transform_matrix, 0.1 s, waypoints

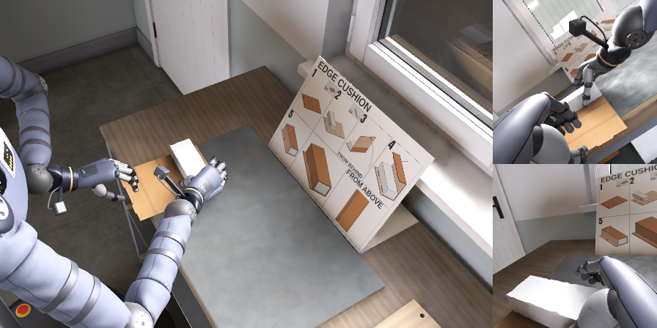R 518 71 46, 3 78 -62, 96 16 24, 96, tips 15 -10 124, 21 103 125, 4 103 125, -12 104 122, -28 103 103. L 327 75 52, 50 -6 -86, -87 -6 -50, 27, tips 15 -26 124, 21 -68 125, 4 -68 125, -12 -69 122, -28 -71 109. Camera 272 -813 1091, 27 61 -74, 92 -40 0
right matrix: -0.285 0.958 0.031 0.518 0.606 0.156 0.780 0.071 0.743 0.241 -0.625 0.046; gripper: 0.096; thumb: 0.015 -0.010 0.124; index: 0.021 0.103 0.125; middle: 0.004 0.103 0.125; ring: -0.012 0.104 0.122; little: -0.028 0.103 0.103
left matrix: 0.019 -0.866 0.499 0.327 -0.997 -0.055 -0.057 0.075 0.077 -0.496 -0.865 0.052; gripper: 0.027; thumb: 0.015 -0.026 0.124; index: 0.021 -0.068 0.125; middle: 0.004 -0.068 0.125; ring: -0.012 -0.069 0.122; little: -0.028 -0.071 0.109

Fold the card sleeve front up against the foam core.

right matrix: -0.304 0.952 0.046 0.517 0.579 0.146 0.802 0.062 0.757 0.271 -0.595 0.046; little: -0.028 0.102 0.104
left matrix: 0.019 -0.866 0.499 0.330 -0.997 -0.055 -0.059 0.076 0.078 -0.496 -0.865 0.038; index: 0.021 -0.067 0.126; middle: 0.004 -0.067 0.125; ring: -0.012 -0.070 0.122; little: -0.027 -0.070 0.109
